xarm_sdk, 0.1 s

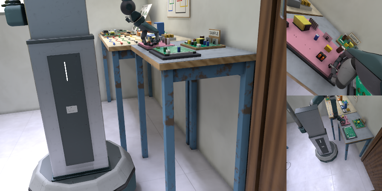R 60 -442 815, 0 0 -100, -3 -100 0, 0, tips 18 36 105, 19 55 107, 6 44 72. Base. Camera -1265 -79 993, 93 -21 -31, -24 -97 -6
arm.set_servo_cartesian([60.0, -441.7, 814.9, 179.9, 0.2, -1.7])
arm.set_gripper_position(0)
arm.move_thumb(17.9, 36.2, 105.1)
arm.move_index(19.3, 54.8, 106.7)
arm.move_middle(6.3, 43.5, 71.8)
base.move(0.0, 0.0, 0.0)

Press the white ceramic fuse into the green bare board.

arm.set_servo_cartesian([60.0, -440.8, 817.8, 179.9, 0.2, -1.7])
arm.move_thumb(18.1, 37.4, 104.6)
arm.move_index(19.3, 52.0, 106.2)
arm.move_middle(6.3, 43.5, 68.8)
base.move(0.1, 0.0, 0.0)
